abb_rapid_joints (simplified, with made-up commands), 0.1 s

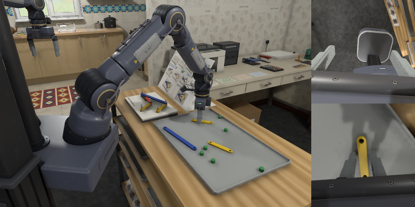R joints 37 41 -15 85 -6 41 -125, 383 -556 24, 0 0 -100, 99 -15 0, 27. L joints -16 9 0 97 -20 80 21, 402 191 327, 0 0 -100, 0 -100 0, 110. Torso joints 558. Base. Camera -544 -484 536, 89 14 -42, 14 -99 -2
T_ROB_R: MoveAbsJ [37.3,40.6,-15.1,84.7,-5.7,41.0,-124.9], v10, fine, tool0;
T_ROB_R: g_MoveTo 27.4;
T_ROB_L: MoveAbsJ [-16.4,9.5,-0.3,97.4,-19.5,79.5,20.8], v10, fine, tool0;
T_ROB_L: g_MoveTo 110.0;
Set_torso [557.5];
Set_base [0.0,0.0,0.0];

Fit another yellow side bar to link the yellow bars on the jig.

T_ROB_R: MoveAbsJ [37.6,41.3,-14.9,84.7,-5.7,40.2,-124.9], v50, fine, tool0;
